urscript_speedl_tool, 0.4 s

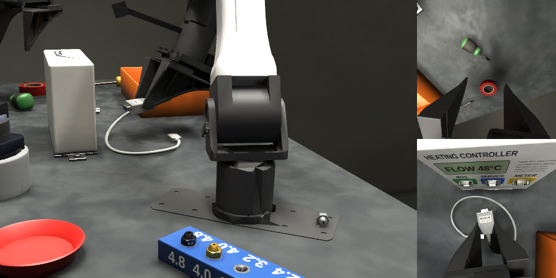R -100 173 815, -37 90 -22, -51 0 86, 30. L -392 116 1053, 1 100 2, -93 0 36, 75. Camera 234, 1 28 96, 100 -2 0

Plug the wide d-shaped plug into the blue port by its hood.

speedl(in_tool([0.046, 0.028, 0.022, -0.16, 0.10, 0.37]), a=5) # right
rq_move(186) # right
speedl(in_tool([0.000, 0.000, 0.000, 0.00, 0.00, 0.00]), a=5) # left
rq_move(0) # left
